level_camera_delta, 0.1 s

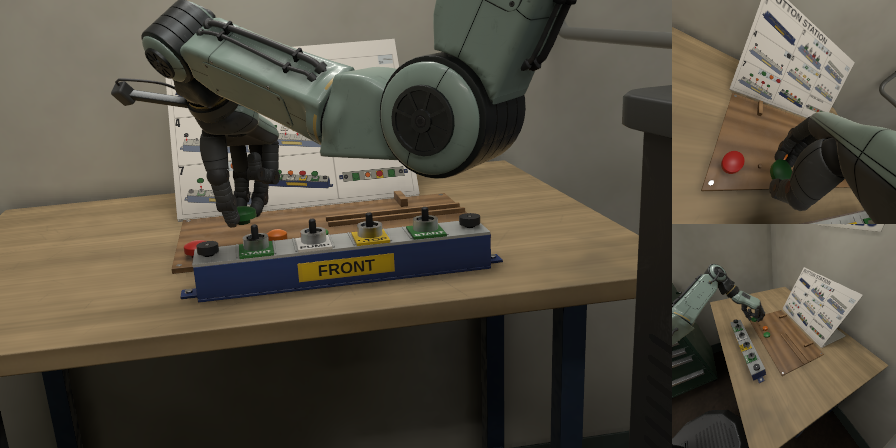R -148 259 953, 0 100 1, 35 -1 94, 28, tips 19 32 148, 31 77 150, 9 80 149, -13 50 70. Base. Camera 331, -2 29 96, 100 7 0

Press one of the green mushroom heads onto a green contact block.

R514482452499497499485t503531490i497485495m499485494r500501498 B500500500
